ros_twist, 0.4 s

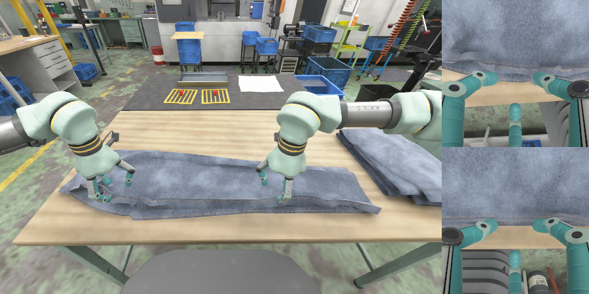R 416 -163 95, -2 -1 -100, -50 -87 1, 55, tips 0 -36 146, 31 18 146, -31 17 147. L 416 311 94, -1 1 -100, 42 -91 -1, 55, tips 0 36 146, 31 -18 146, -31 -18 147. Base. Head 0 41. Camera 110 1 519, 75 0 -66, 0 -100 0

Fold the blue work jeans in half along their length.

right_twist: {linear: {x: 0.006, y: 0.014, z: 0.000}, angular: {x: 0.02, y: -0.02, z: 0.02}}
right_gripper: {position: 0.056}
right_thumb: {thumb_x: 0.000, thumb_y: 0.000, thumb_z: 0.000}
right_index: {index_x: 0.000, index_y: 0.000, index_z: 0.000}
right_middle: {middle_x: 0.000, middle_y: 0.000, middle_z: 0.000}
left_twist: {linear: {x: 0.004, y: -0.007, z: -0.002}, angular: {x: -0.01, y: -0.02, z: 0.01}}
left_gripper: {position: 0.056}
left_thumb: {thumb_x: 0.000, thumb_y: 0.000, thumb_z: 0.000}
left_index: {index_x: 0.000, index_y: 0.000, index_z: 0.000}
left_middle: {middle_x: 0.000, middle_y: 0.000, middle_z: 0.000}
cmd_vel: {linear: {x: 0.000, y: 0.000}, angular: {z: 0.000}}
head: {pan: 0.00, tilt: 0.00}
